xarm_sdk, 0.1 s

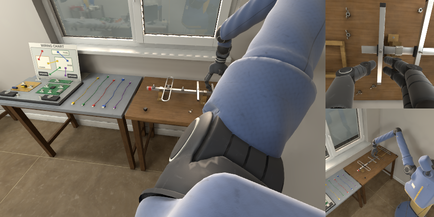R 188 -1026 97, 2 2 -100, 96 28 3, 19, tips 0 -21 177, 15 20 178, -15 20 178. Base. Head -63 40. Camera 89 -86 653, 35 -68 -64, -89 -45 0
arm.set_servo_cartesian([188.0, -1025.6, 96.9, 178.4, -0.6, 106.5])
arm.set_gripper_position(103)
arm.move_thumb(0.0, -21.3, 176.6)
arm.move_index(15.2, 19.5, 177.9)
arm.move_middle(-15.2, 19.9, 177.8)
base.move(0.0, 0.0, 0.0)
head.move(-63.0, 39.8)

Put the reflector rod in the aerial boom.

arm.set_servo_cartesian([187.2, -1026.3, 99.1, 178.4, -0.6, 106.5])
arm.set_gripper_position(104)
arm.move_thumb(0.0, -20.8, 176.6)
arm.move_index(15.2, 19.2, 177.8)
arm.move_middle(-15.2, 19.4, 177.9)
